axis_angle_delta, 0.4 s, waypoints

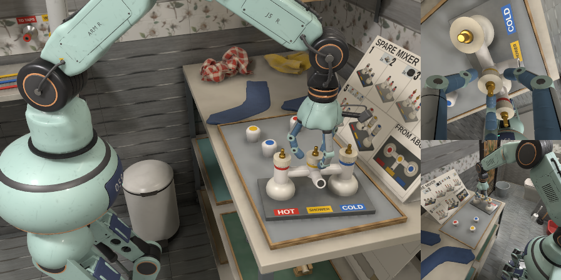R 570 -94 129, 0 1 -100, -75 -66 0, 48, tips 0 -32 146, 28 16 146, -27 16 147. Base. Camera 366 -806 645, -4 84 -54, 100 1 -6

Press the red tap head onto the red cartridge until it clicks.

position: 0.0 0.1 1.7; gripper: 5.2; thumb: 0.0 -0.2 0.0; index: 0.2 0.1 0.0; middle: -0.1 0.0 0.0
